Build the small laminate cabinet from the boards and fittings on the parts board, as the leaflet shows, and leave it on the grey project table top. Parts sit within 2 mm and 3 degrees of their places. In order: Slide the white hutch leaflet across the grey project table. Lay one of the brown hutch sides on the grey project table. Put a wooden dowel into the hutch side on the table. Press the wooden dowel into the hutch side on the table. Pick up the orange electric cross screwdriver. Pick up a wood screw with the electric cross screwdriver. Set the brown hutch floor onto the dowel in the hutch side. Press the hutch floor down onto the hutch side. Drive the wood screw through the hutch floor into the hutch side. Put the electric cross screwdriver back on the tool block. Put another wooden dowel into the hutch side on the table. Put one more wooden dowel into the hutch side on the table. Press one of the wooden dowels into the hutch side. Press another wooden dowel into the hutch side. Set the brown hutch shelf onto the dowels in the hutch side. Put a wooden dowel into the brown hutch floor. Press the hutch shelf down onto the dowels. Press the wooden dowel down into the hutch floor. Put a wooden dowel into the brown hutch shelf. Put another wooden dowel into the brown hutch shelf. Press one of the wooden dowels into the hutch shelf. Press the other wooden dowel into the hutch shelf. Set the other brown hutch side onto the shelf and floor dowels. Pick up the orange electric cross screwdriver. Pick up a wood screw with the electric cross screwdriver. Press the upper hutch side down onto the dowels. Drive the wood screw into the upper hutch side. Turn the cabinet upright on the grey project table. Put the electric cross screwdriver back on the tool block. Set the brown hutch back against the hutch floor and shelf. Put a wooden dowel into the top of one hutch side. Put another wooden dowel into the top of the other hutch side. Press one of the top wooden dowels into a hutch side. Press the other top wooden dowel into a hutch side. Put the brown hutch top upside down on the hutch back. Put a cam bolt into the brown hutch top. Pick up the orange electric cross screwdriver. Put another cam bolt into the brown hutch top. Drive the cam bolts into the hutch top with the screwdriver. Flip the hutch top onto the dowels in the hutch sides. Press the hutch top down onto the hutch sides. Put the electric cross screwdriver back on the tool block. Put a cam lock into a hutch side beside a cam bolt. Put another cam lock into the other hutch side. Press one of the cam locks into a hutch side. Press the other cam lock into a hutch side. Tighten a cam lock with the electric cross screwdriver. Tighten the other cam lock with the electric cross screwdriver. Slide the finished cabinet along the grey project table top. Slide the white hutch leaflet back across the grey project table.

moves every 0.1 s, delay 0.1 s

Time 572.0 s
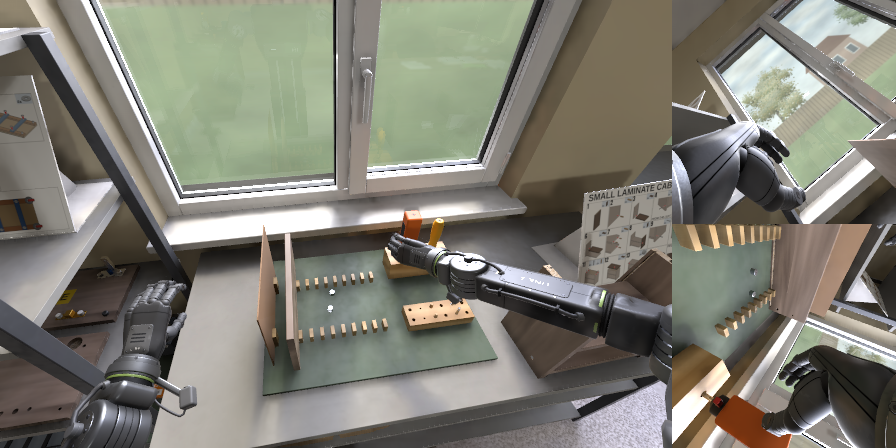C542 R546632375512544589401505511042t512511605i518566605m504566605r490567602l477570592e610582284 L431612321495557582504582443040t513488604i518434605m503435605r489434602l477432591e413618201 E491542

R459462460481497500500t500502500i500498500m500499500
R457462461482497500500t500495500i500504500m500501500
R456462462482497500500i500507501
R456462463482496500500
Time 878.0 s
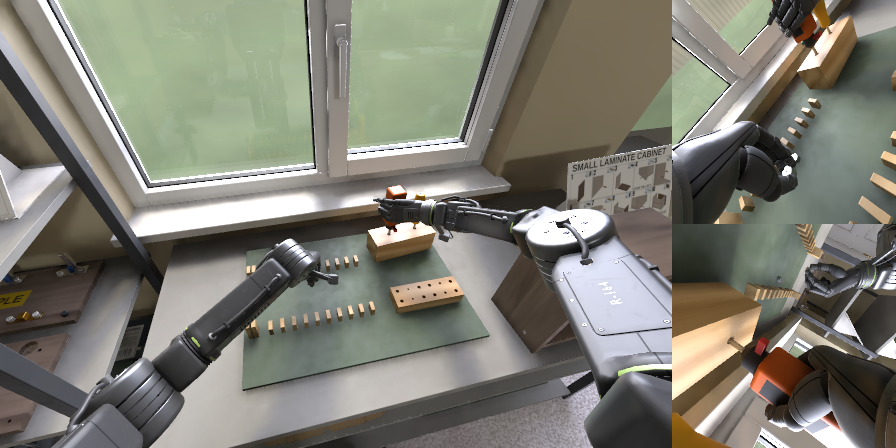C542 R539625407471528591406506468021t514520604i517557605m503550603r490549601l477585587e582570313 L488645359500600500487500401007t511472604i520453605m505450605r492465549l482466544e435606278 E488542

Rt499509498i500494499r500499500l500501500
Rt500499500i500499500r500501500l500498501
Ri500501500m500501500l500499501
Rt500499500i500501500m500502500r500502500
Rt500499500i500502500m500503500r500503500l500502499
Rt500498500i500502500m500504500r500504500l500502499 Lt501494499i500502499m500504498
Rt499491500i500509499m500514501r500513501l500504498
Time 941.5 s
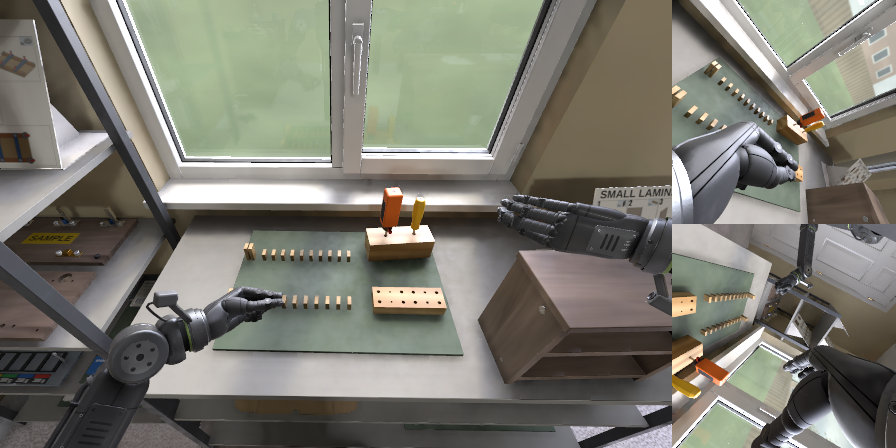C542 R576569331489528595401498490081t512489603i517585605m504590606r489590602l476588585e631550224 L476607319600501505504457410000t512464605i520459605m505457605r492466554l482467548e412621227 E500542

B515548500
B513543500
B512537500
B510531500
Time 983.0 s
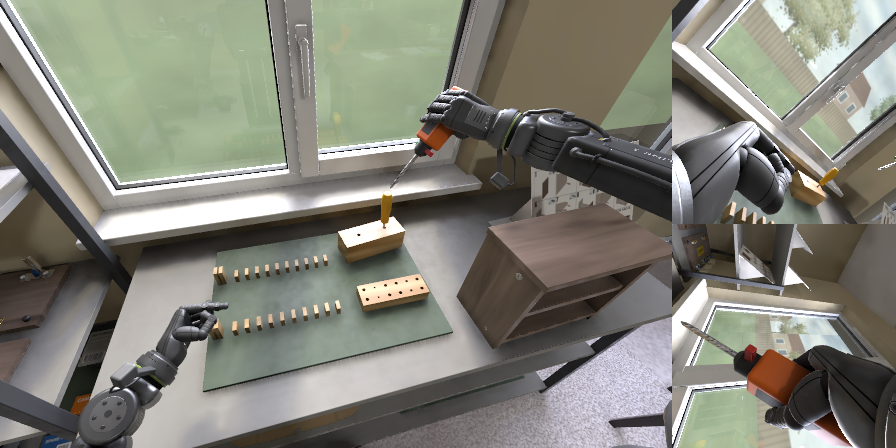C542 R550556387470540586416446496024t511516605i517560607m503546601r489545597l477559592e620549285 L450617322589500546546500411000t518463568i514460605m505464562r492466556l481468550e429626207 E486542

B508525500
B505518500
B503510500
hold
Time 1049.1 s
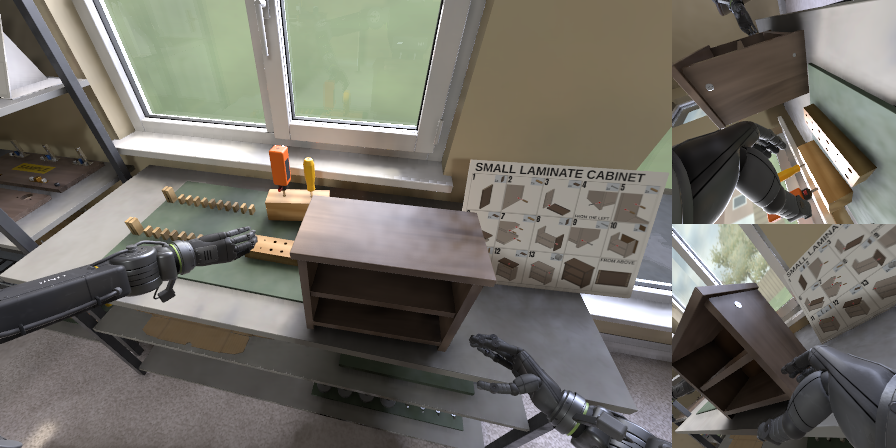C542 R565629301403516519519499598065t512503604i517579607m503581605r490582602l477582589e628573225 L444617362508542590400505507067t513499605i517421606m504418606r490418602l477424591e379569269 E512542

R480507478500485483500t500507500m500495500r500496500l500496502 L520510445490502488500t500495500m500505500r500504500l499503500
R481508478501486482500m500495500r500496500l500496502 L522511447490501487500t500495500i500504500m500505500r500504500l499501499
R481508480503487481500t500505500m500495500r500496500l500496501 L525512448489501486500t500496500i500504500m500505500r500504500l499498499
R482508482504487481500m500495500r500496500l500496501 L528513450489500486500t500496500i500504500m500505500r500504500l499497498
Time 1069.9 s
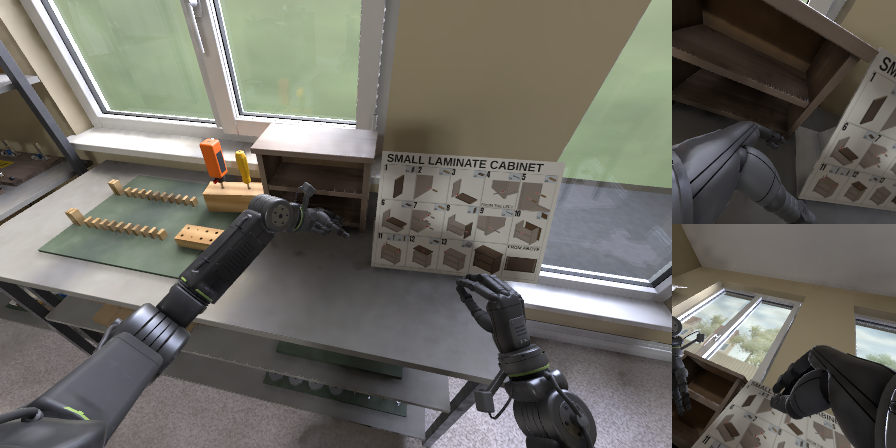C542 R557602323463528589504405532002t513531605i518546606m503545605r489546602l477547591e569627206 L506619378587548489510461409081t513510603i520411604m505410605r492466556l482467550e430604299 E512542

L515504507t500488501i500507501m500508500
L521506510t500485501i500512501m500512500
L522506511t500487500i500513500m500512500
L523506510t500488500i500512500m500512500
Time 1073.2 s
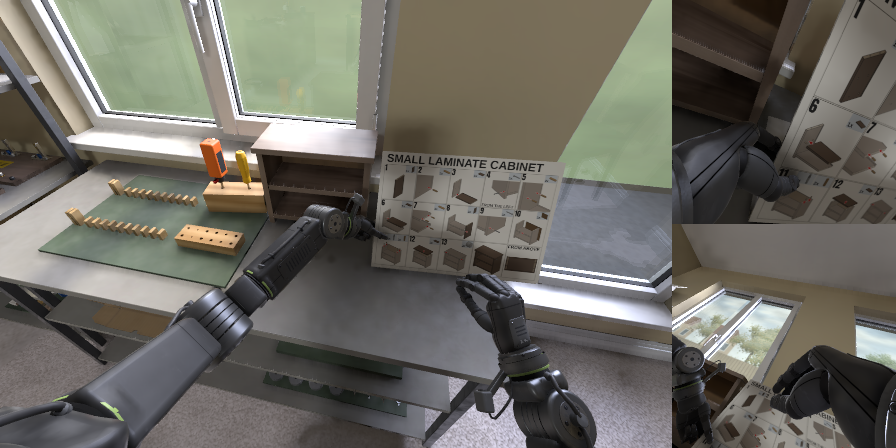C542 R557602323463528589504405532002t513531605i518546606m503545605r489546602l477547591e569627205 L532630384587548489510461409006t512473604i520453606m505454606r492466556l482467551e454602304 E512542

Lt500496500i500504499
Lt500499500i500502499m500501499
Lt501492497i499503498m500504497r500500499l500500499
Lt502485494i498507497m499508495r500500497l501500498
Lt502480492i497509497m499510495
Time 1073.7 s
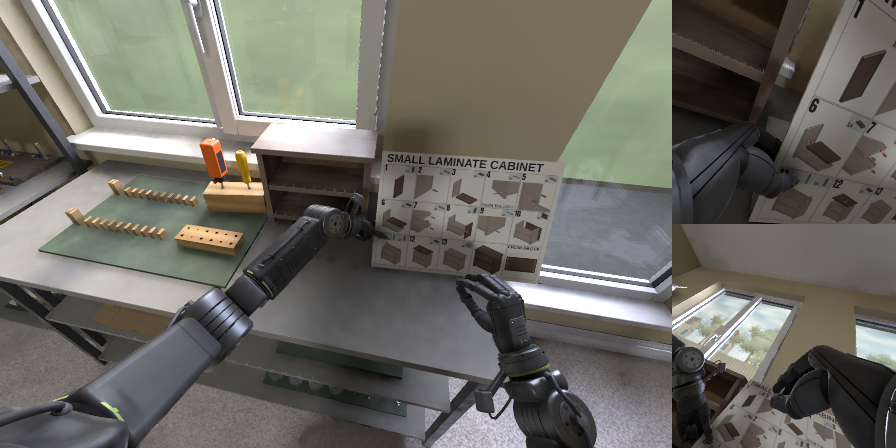C542 R557602323463528589504405532002t513531605i518546606m503545605r489546602l477547591e569627205 L532630384587548489510461409000t513470604i520457605m505458605r492466555l482467550e454602304 E512542

Lt502482493r500500497l501500498
Li498509496m500510495l500500498
Lr500500498l500500498
L501500498500499500500t502482492r500500498l500500498
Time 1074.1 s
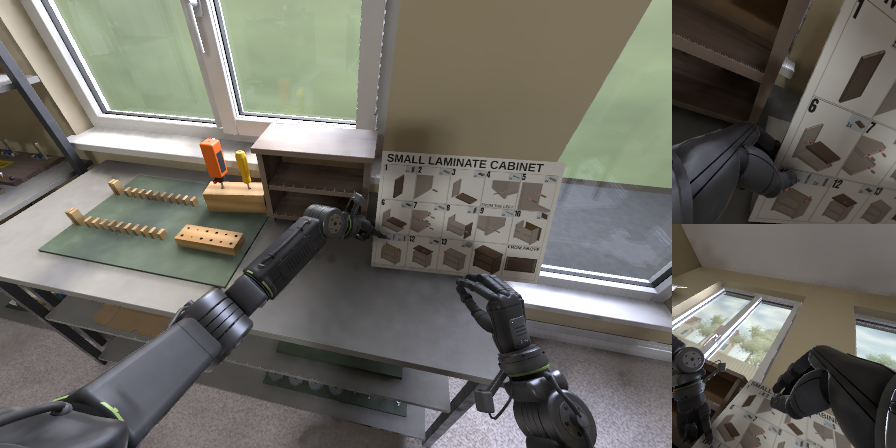C542 R557602323463528589504405532002t513531605i518546606m503545605r489546602l477547591e569627205 L532630384587548489510461408000t512469604i520458605m503458605r492467552l482467547e454602304 E512542

L503499495500498500500
L507499492501497500500r500500498l500499498
L510499489501496500500
L513500486500494500500
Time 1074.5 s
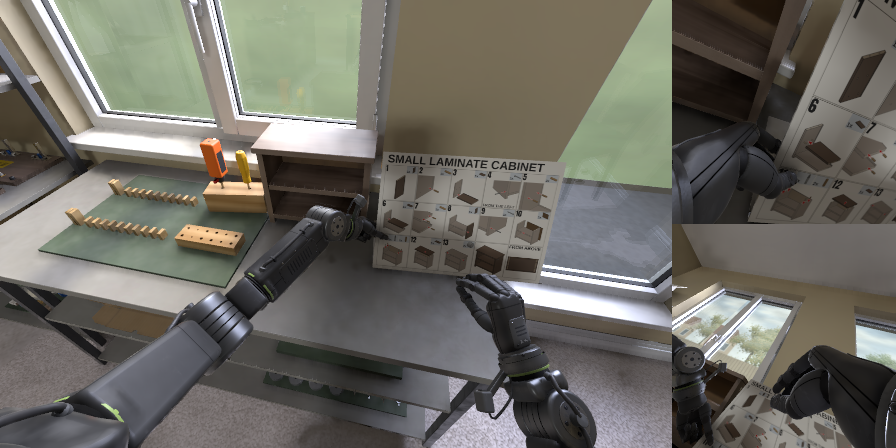C542 R557602323463528589504405532002t513531605i518546606m503545605r489546602l477547591e569627205 L534630382587548491512461409000t512469604i521459605m502459605r492467550l482466545e454603303 E512542

L514500481500492500500m502510494r500499498l500499498
L514500478500491499500
L511499475500490499500
L507499474500490499500m498508495r499499499e498516483
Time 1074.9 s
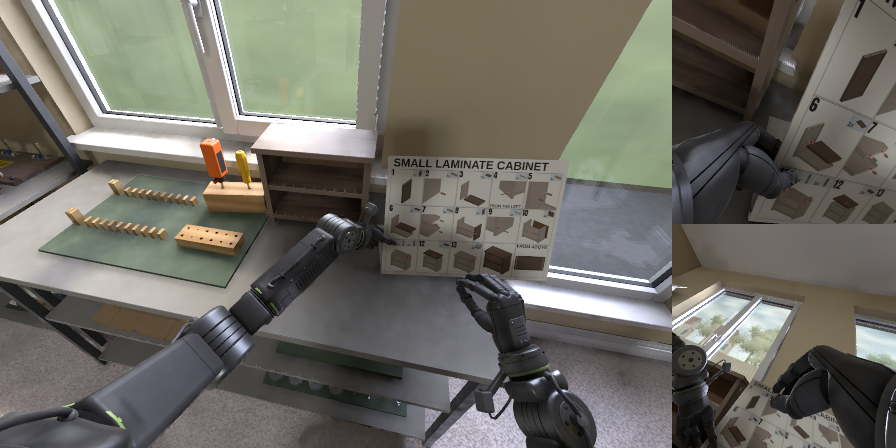C542 R557602323463528589504405532002t513531605i518546606m503545605r489546602l477547591e569627205 L538630377588548499520461410000t513469604i521459605m507459605r492466548l482465543e455608299 E512542

L502499473500489500500e492513486
L498499473500490500500e489512486
L495499472500490500500e487512486
L491499472500491500500e486513485
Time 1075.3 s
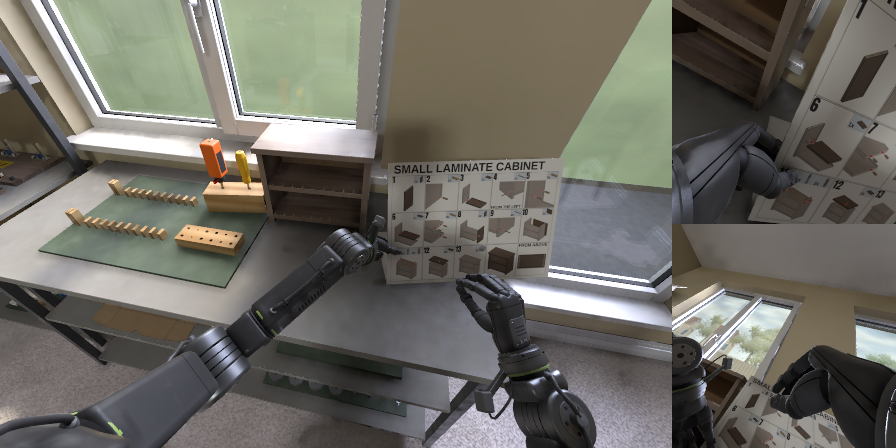C542 R557602323463528589504405532002t513531605i518546606m503545605r489546602l477547591e569627205 L539630369587548509531461413000t513469604i521458605m507458605r491465547l482465543e453613294 E512542

L487499472500492500500e485513482
L483499472500493500500e484514480
L479499472500493500500e482513478
L475500473500494500500
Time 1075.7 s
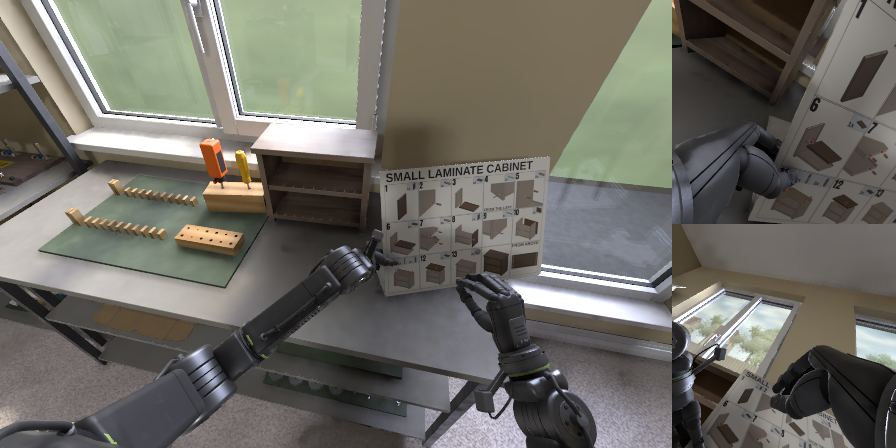C542 R557602323463528589504405532002t513531605i518546606m503545605r489546602l477547591e569627206 L534630360586548518539461417000t513469604i521458605m507458605r491465547l482465543e448617288 E512542

L472499474500495500500
L469499475
L466499475500498500500
L462500476
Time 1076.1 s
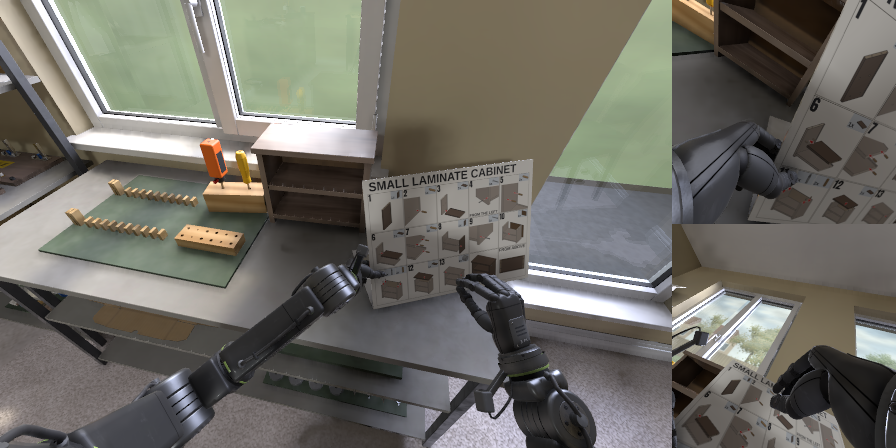C542 R557602323463528589504405532002t513531605i518546606m503545605r489546602l477547591e569627206 L525629351585548523544461419000t513469604i521458605m507458605r491465547l482465543e441621281 E512542

L459500478e458498480
L455499480500501500500e452493481
L452499481500503500500
L452499484500504500500
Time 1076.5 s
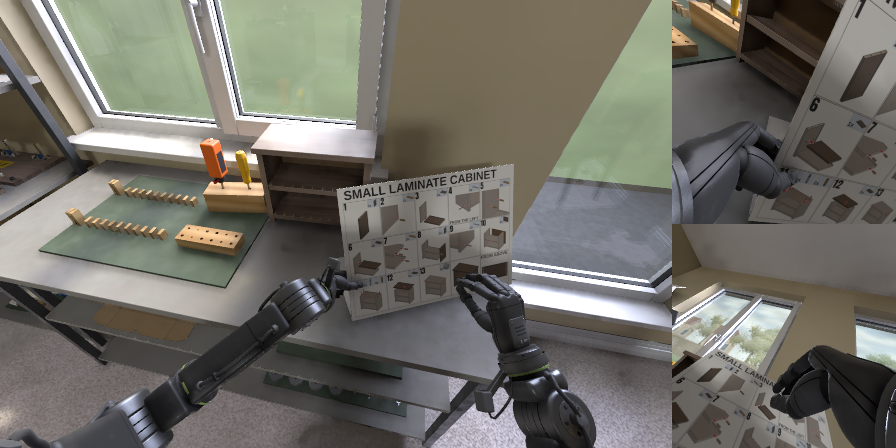C542 R557602323463528589504405532002t513531605i518546606m503545605r489546602l477547591e569627206 L511630344584548523544461419000t513469604i521458605m507458605r491465547l482465543e428621274 E512542

L457500487500504500500
L465499491500503500500
L473499494500503500500
L481499496
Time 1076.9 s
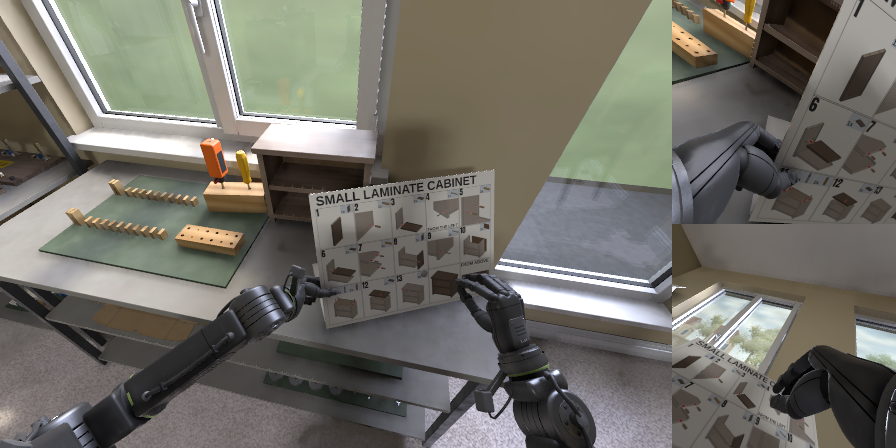C542 R557602323463528589504405532002t513531605i518546606m503545605r489546602l477547591e569627206 L498630340585548520541461418000t513469604i521458605m507458605r491465547l482465543e413616268 E512542

L487499497
L492499497
hold
hold
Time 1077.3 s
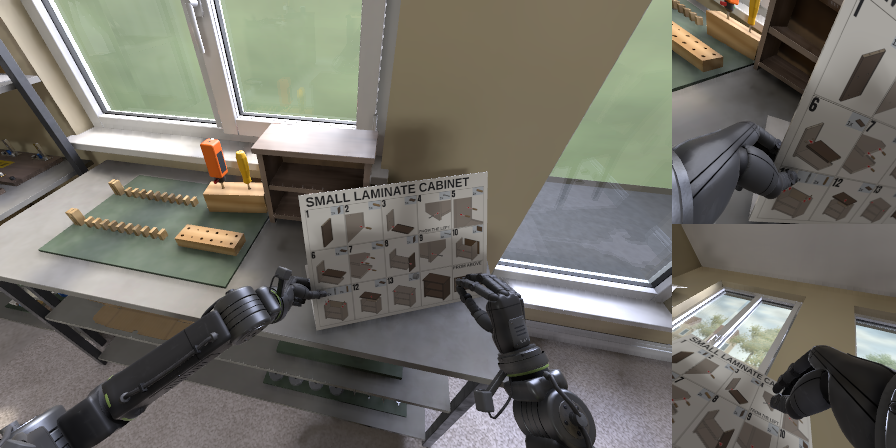C542 R557602323463528589504405532002t513531605i518546606m503545605r489546602l477547591e569627206 L494630340586548519540461417000t513469604i521458605m507458605r491465547l482465543e407613266 E512542

hold
Lt501486495i497506497m498507496r500499500
Lt500495499i499502499m499502499
Lt500501500i500499500m500499500r500501500
Lt500501500i501499500m500499500r500501500
Lt500502500i500498500m500498500
Lt500502500i500498500
Lt500505500i500493500m500493499r500500501l500500501
Lt500511500i500487500m500486499r500500503l501502502
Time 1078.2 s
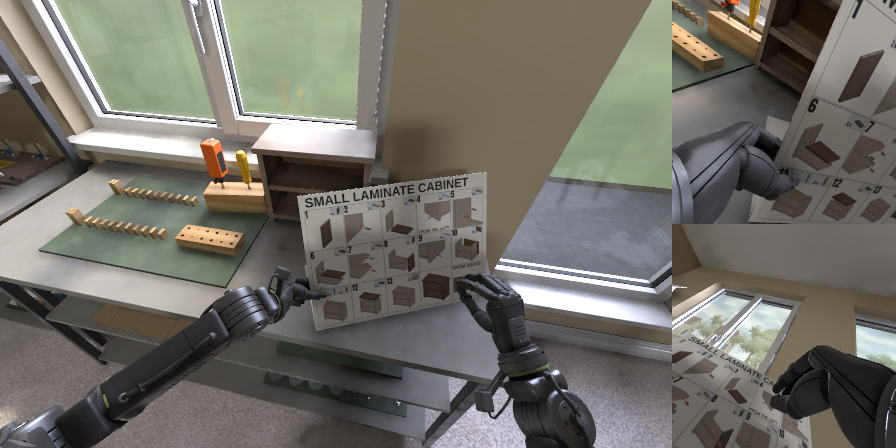C542 R557602323463528589504405532002t513531605i518546606m503545605r489546602l477547591e569627206 L493630339586548519540461417003t513472604i521455605m507456605r491465547l482465543e407613266 E512542

Lt500515500i500483500m500482500r500499504l500502504
Lt500511500i499487500m499487500r500501505l500501503
Lt500504500r500500503
Lm499498500l501500501
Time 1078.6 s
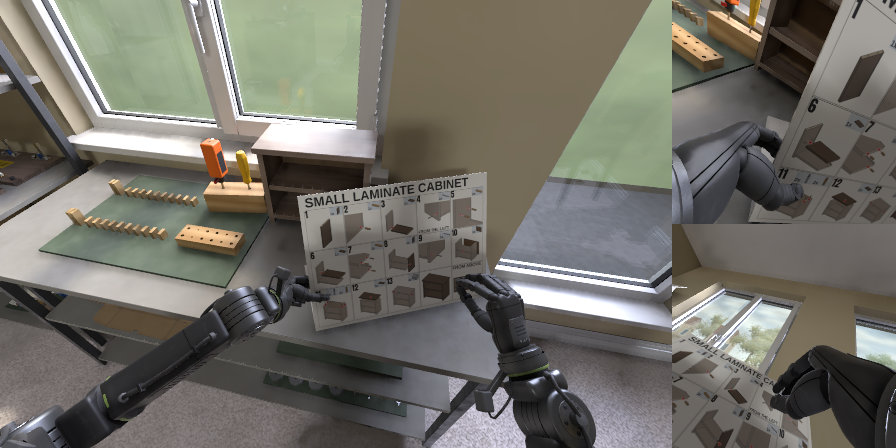C542 R557602323463528589504405532002t513531605i518546606m503545605r489546602l477547591e569627206 L493630340586548519540461417034t513485604i521439605m507438605r492465551l482467546e407613266 E512542

Lr500500502l501500501
Lr500501502l500500501
Lr500500502l500500501
Ll500500501
Lr500500501l500500501
Ll500500501
Ll500500501
Rt500496500i500506500m500506500r500506500l500506500 L495497498t500506500i500494500m499494500
Rt500490500i500511500m500512500r500509500l500509500 L487492496t500512500i500488500m499488500e484488499
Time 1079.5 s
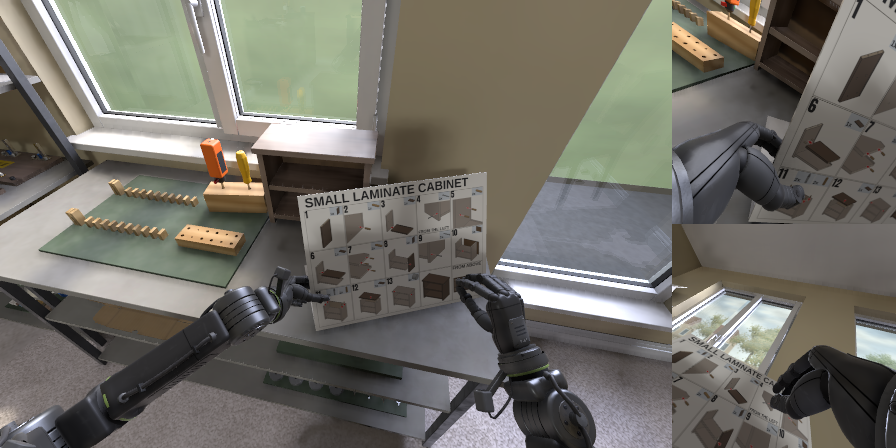C542 R557602323463528589504405532002t513531605i518546606m503546605r489546602l477547591e569627206 L493630339586548519540461417037t513486604i520436605m506436605r492466556l482467549e407613266 E512542

Rt500486500i500516500m500516500r500513500l500514501 L479488495t500515500i500484500m500484500
Rt500483500i500517500m500517500r500515500l499515501 L474485494t500511500i500489500m500489500
Rt500482500i500518500m500517500r500517500l500519500 L471483495
Rt500485500i500514500m500514500r500515500 L471480497
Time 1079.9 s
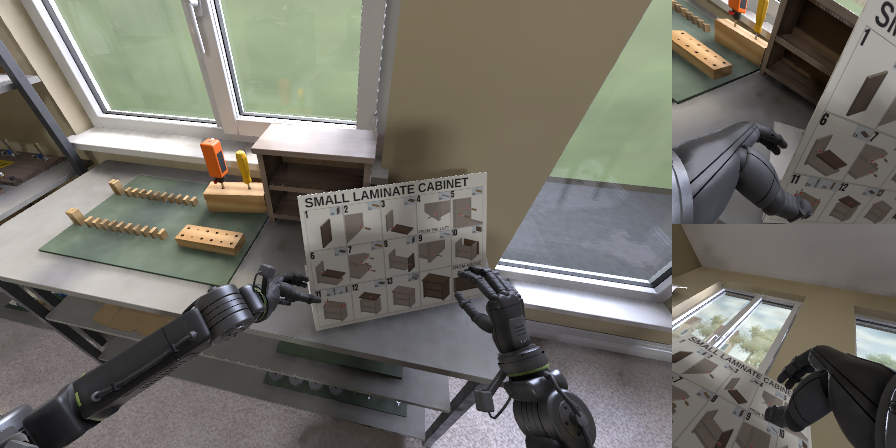C542 R557602323463528589504405532037t513515605i518565606m503565605r489563602l476565593e569627206 L487626338586548519540461417068t513501604i520420605m505420605r492466556l482467549e401608265 E512542

Rr500510500l502507499 L471477502
Rl501503499 L471473507
L470471510
L469469512
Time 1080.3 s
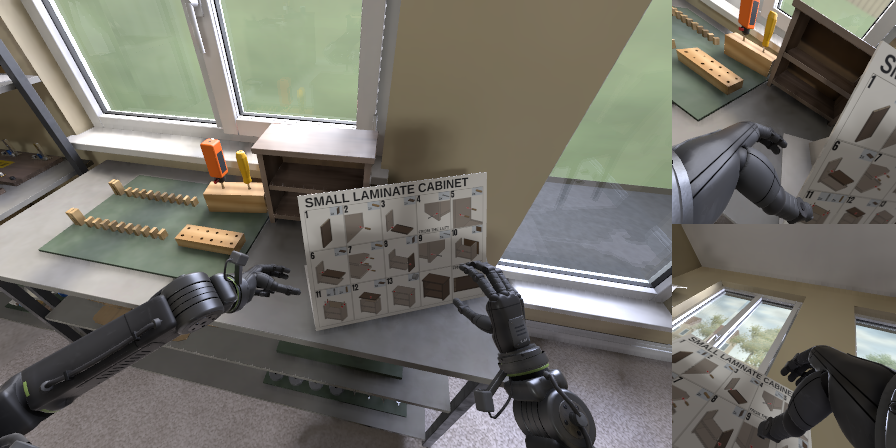C542 R557602323463528589504405532060t513503605i518576606m503576605r489575602l477576591e570627206 L477618339586548519540461417070t513502604i520420605m505420605r492466556l482467549e392599264 E512542

L469469512
L469469512e476449502
L471471512
L474473511
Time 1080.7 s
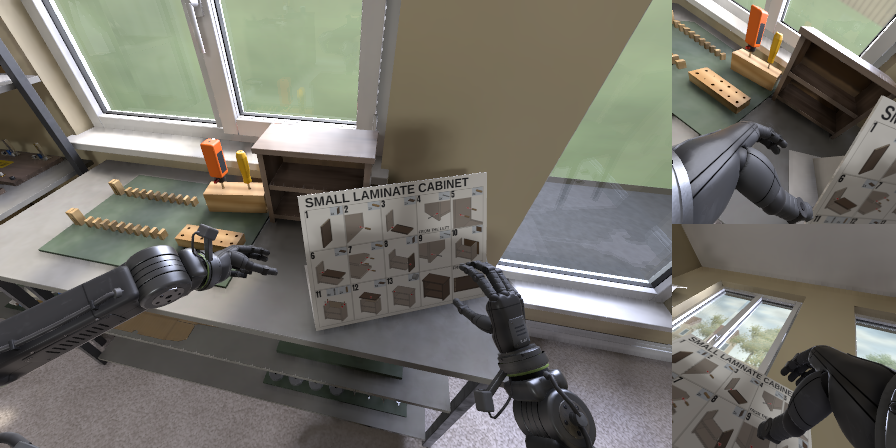C542 R557602323463528589504405532061t513503605i518576606m503576605r489576602l477577591e570627206 L466608344586548519540461417070t513502604i520420605m505420605r492466556l482467549e383584265 E512542

L479478509
L485484506
L491489503
L495493501
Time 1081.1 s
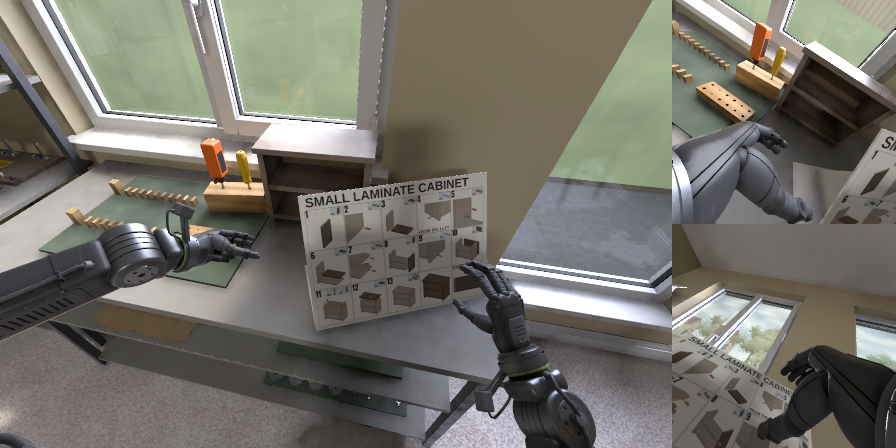C542 R557602323463528589504405532061t513503605i518576606m503576605r489576602l477577591e570627206 L459602347586548519540461417070t513502604i520420605m505420605r492466556l482467549e379570265 E512542

hold
hold
L500499499
hold
hold
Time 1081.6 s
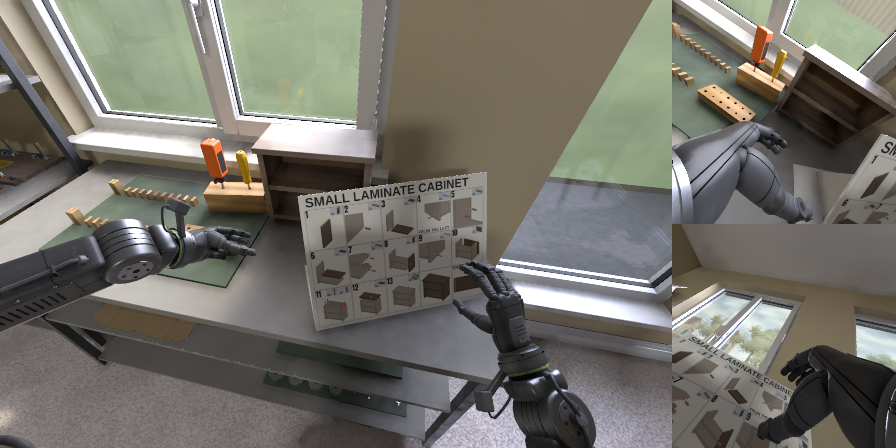C542 R557602323463529589504405532061t513503605i518576606m503576605r489576602l477577591e570627206 L458601347586548519540461417070t513502604i520420605m505420605r492466556l482467549e378566265 E512542

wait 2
L501499499
R502500499
hold
L501499499
hold
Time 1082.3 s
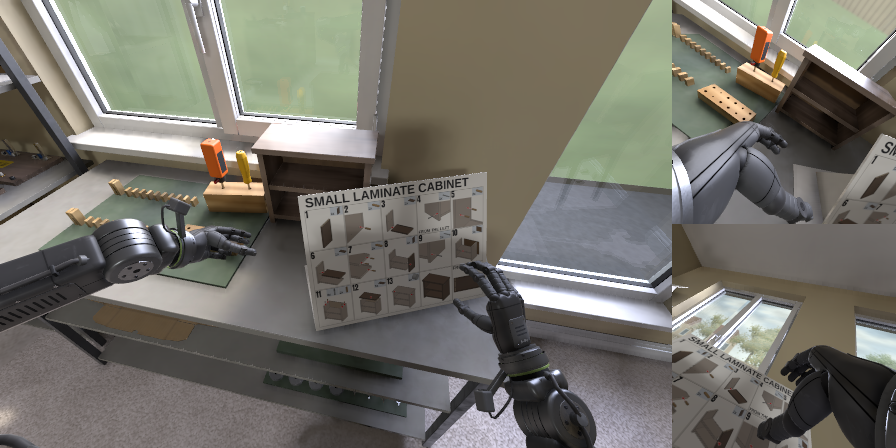C542 R557602323463529589504405532061t513503605i518576606m503576605r489576602l477577591e570627206 L458601347586548519540461417070t513502604i520420605m505420605r492466556l482467549e378567265 E512542

hold
hold
hold
hold
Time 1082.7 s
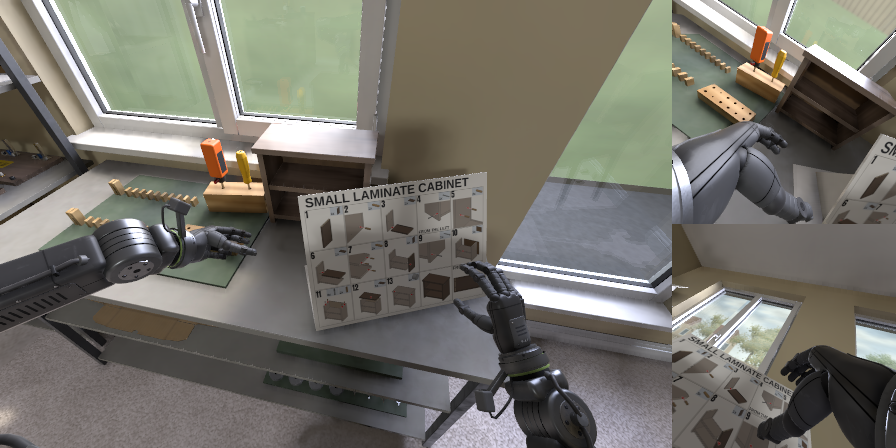C542 R557602323463529589504405532061t513503605i518576606m503576605r489576602l477577591e570627206 L458601347586548519540461417070t513502604i520420605m505420605r492466556l482467549e378567265 E512542

hold
hold
hold
hold
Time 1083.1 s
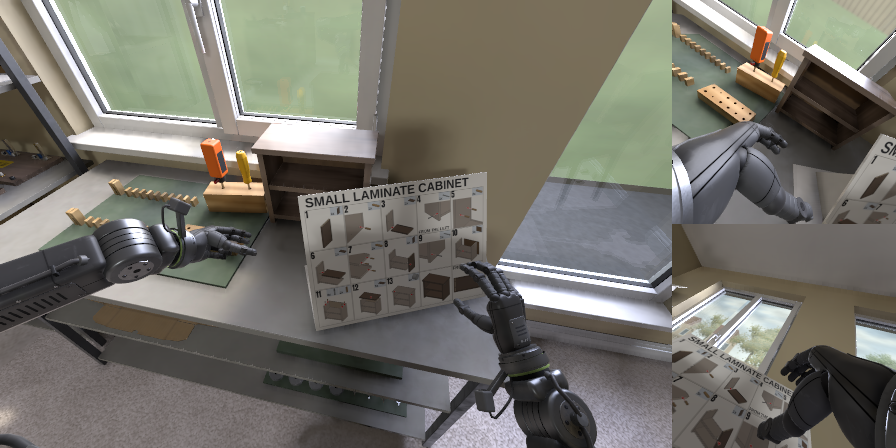C542 R557602323463529589504405532061t513503605i518576606m503576605r489576602l477577591e570627206 L458601347586548519540461417070t513502604i520420605m505420605r492466556l482467549e378567265 E512542

hold
hold
hold
hold
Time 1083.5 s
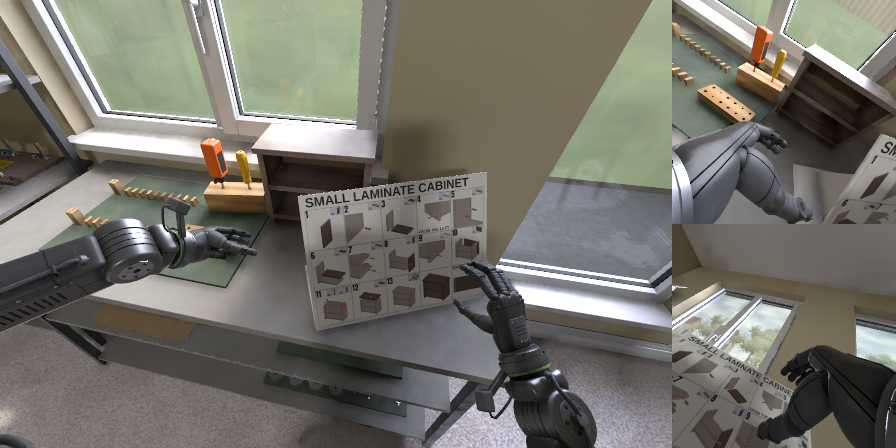C542 R557602323463529589504405532061t513503605i518576606m503576605r489576602l477577591e570627206 L458601347586548519540461417070t513502604i520420605m505420605r492466556l482467549e378567265 E512542

done
